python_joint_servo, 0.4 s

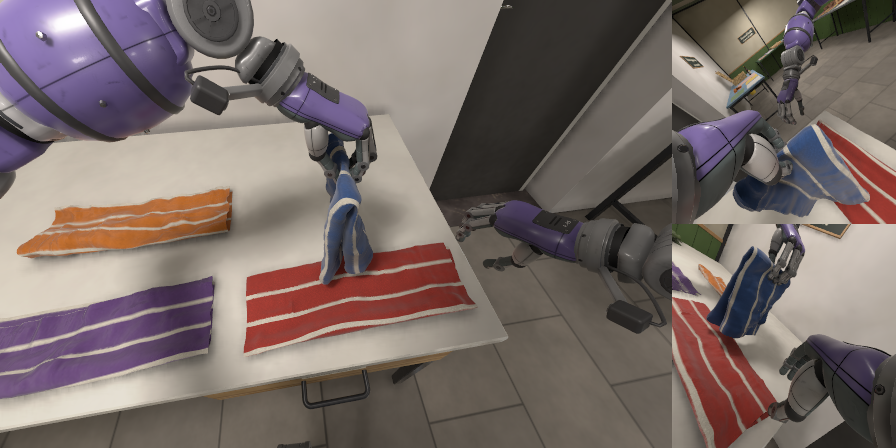R joints 77 95 -75 132 71 -13 4, 409 -240 907, 24 20 -95, 73 61 31, 45, tips 15 17 125, 21 77 126, 4 77 126, -12 77 122. L joints 109 37 -71 106 103 -66 -24, 455 -10 1025, 0 -9 -100, 0 100 -9, 0, tips 16 -43 122, 21 -58 125, 4 -58 124, -13 -56 121. Torso joints 406. Base. Head 0 52. Camera 171 0 1279, 62 0 -79, 0 -100 0
right.servo_j([1.338, 1.656, -1.310, 2.307, 1.231, -0.232, 0.068])
right.gripper.move(0.045)
right.move_thumb(0.015, 0.017, 0.125)
right.move_index(0.021, 0.077, 0.126)
right.move_middle(0.004, 0.077, 0.126)
right.move_ring(-0.012, 0.077, 0.122)
left.servo_j([1.911, 0.644, -1.244, 1.846, 1.804, -1.148, -0.422])
left.gripper.move(0.000)
left.move_thumb(0.016, -0.043, 0.122)
left.move_index(0.021, -0.058, 0.125)
left.move_middle(0.004, -0.058, 0.124)
left.move_ring(-0.013, -0.056, 0.121)
torso.move(0.406)
base.move(0.000, 0.000, 0.000)
head.move(0.000, 0.907)

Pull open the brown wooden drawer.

right.servo_j([1.339, 1.656, -1.310, 2.309, 1.227, -0.234, 0.073])
right.move_thumb(0.015, 0.016, 0.125)
right.move_index(0.021, 0.076, 0.126)
left.servo_j([1.911, 0.646, -1.243, 1.848, 1.804, -1.148, -0.421])
left.move_thumb(0.017, -0.053, 0.118)
left.move_index(0.020, -0.051, 0.122)
left.move_middle(0.004, -0.056, 0.123)
left.move_ring(-0.013, -0.055, 0.121)
base.move(-0.047, 0.067, -0.122)
head.move(0.000, 0.909)
